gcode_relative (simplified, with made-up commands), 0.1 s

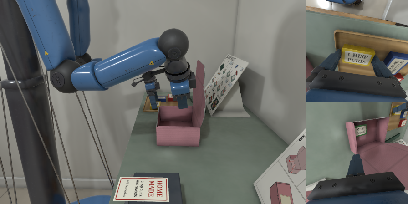R 512 -177 181, 16 50 -85, -7 87 49, 0. L 396 292 29, 21 -1 -98, 2 100 0, 94. Base. Camera 464 -836 401, -7 95 -31, 100 7 -1

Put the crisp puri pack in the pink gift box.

T1 G91 G1 X0.0 Y0.0 Z0.0 A0.0 B0.0 C0.0 S1.4
T2 G91 G1 X0.3 Y0.0 Z-0.5 A0.0 B0.0 C0.0 S91.0
